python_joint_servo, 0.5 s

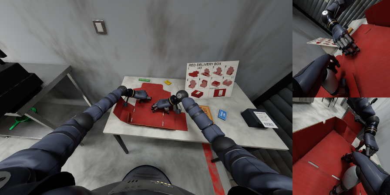R joints 35 20 -37 77 66 -74 -59, 539 -79 13, 2 2 -100, 11 99 2, 96, tips 16 -14 122, 21 102 125, 3 107 123, -13 105 122, -28 103 103. L joints 48 18 -52 52 103 -53 -91, 628 39 23, 22 -32 -92, -4 94 -34, 24, tips 19 -20 106, 16 -74 108, 6 -44 74, -10 -40 66, -22 -39 60. Torso joints 737. Base. Camera 123 4 646, 66 4 -75, 6 -100 0
right.servo_j([0.606, 0.344, -0.642, 1.341, 1.151, -1.289, -1.022])
right.gripper.move(0.096)
right.move_thumb(0.016, -0.014, 0.122)
right.move_index(0.021, 0.102, 0.125)
right.move_middle(0.003, 0.107, 0.123)
right.move_ring(-0.013, 0.105, 0.122)
right.move_little(-0.028, 0.103, 0.103)
left.servo_j([0.836, 0.311, -0.910, 0.900, 1.803, -0.931, -1.582])
left.gripper.move(0.024)
left.move_thumb(0.019, -0.020, 0.106)
left.move_index(0.016, -0.074, 0.108)
left.move_middle(0.006, -0.044, 0.074)
left.move_ring(-0.010, -0.040, 0.066)
left.move_little(-0.022, -0.039, 0.060)
torso.move(0.737)
base.move(0.000, 0.000, 0.000)

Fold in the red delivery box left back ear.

right.servo_j([0.618, 0.336, -0.664, 1.320, 1.127, -1.309, -1.006])
right.gripper.move(0.088)
right.move_thumb(0.015, -0.009, 0.124)
right.move_index(0.021, 0.104, 0.125)
right.move_middle(0.004, 0.104, 0.125)
left.servo_j([0.914, 0.426, -0.965, 1.029, 1.701, -0.997, -1.403])
left.gripper.move(0.025)
left.move_thumb(0.017, -0.019, 0.106)
left.move_little(-0.021, -0.039, 0.060)
torso.move(0.736)
